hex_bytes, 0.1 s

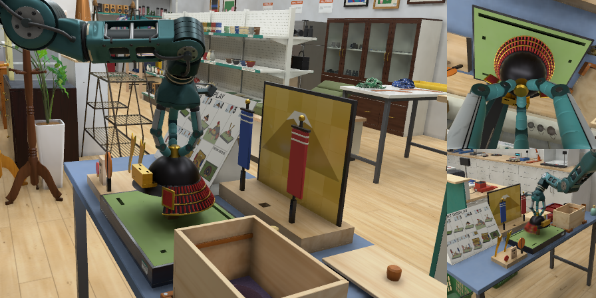R -94 244 900, -5 100 4, 22 5 -97, 21, tips 0 -20 152, 17 10 152, -16 9 153. Base. Camera 1208, 1 26 97, 100 -5 0

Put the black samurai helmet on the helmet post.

7F480F8047FB817800F41800800800800800800800800800800800800
